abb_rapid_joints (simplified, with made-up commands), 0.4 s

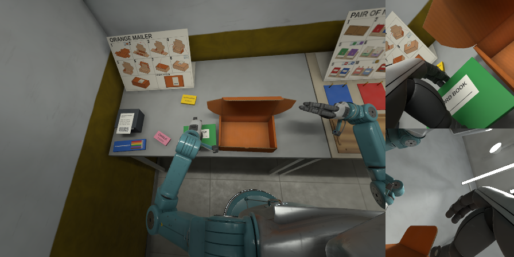R joints 28 16 -14 90 133 -72 -113, 466 -46 1056, 31 95 -10, -44 24 86, 56, tips 15 11 124, 21 82 125, 4 82 125. L joints 3 45 8 135 35 -88 27, 413 346 927, 2 1 -100, -100 -5 -2, 96, tips 15 14 122, 21 -101 125, 4 -102 125. Torso joints 305. Base. Camera 149 251 1648, 37 16 -91, 5 -99 -15
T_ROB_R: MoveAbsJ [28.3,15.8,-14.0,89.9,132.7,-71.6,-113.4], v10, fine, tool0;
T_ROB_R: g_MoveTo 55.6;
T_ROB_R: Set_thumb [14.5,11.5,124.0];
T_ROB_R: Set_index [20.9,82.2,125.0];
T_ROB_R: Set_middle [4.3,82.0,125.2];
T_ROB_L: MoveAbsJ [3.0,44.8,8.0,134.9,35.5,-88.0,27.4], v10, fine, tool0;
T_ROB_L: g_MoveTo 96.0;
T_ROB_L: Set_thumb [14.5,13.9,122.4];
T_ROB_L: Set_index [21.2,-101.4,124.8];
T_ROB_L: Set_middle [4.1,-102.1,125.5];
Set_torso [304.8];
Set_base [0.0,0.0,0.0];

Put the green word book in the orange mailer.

T_ROB_R: g_MoveTo 55.8;
T_ROB_R: Set_thumb [14.7,11.4,123.9];
T_ROB_R: Set_index [20.9,82.4,125.0];
T_ROB_R: Set_middle [4.3,82.2,125.2];
T_ROB_L: MoveAbsJ [18.4,37.0,-13.9,137.0,24.0,-97.9,35.0], v300, fine, tool0;
T_ROB_L: g_MoveTo 85.9;
T_ROB_L: Set_thumb [14.5,-2.3,126.5];
T_ROB_L: Set_index [20.9,-90.6,126.7];
T_ROB_L: Set_middle [4.2,-96.4,125.8];
